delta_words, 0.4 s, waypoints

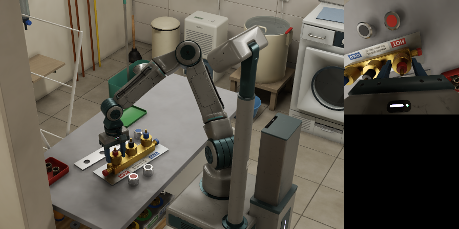R -221 1315 1693, 1 100 0, -82 1 -58, 56. Base. Camera 1387, 0 55 84, 100 0 0

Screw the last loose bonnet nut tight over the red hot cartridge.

R right 0 tipaway 0 close 40 B500500500
